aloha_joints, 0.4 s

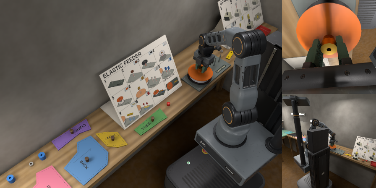R joints 111 11 119 0 50 60, -72 -352 884, 1 0 -100, -16 99 0, 30. Torso joints 398. Base. Camera 826 333 1906, -39 -53 -75, -81 58 0
[1.934, 0.193, 2.080, 0.007, 0.870, 1.044, 0.32, 0.398, 0.000, 0.000, 0.000]

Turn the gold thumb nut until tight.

[1.933, 0.196, 2.078, -0.002, 0.874, 1.935, 0.00, 0.398, 0.000, 0.000, 0.000]
